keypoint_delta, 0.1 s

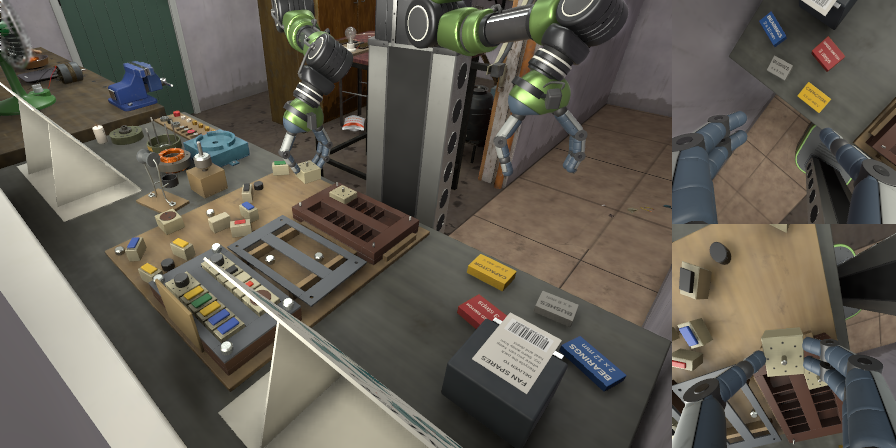R -80 448 856, 0 100 0, 85 0 53, 38, tips 0 -28 145, 12 28 146, -12 28 146. L 336 342 630, 12 95 -29, -96 19 20, 80, tips 0 49 146, 12 -48 147, -12 -48 147. Base. Camera 558, -2 59 81, 100 3 0

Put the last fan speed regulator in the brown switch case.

R522500442517501502484501498t500511497i500492498m500492498 L500500500504499499496501501t500499500i500501500m500501500 B500500500
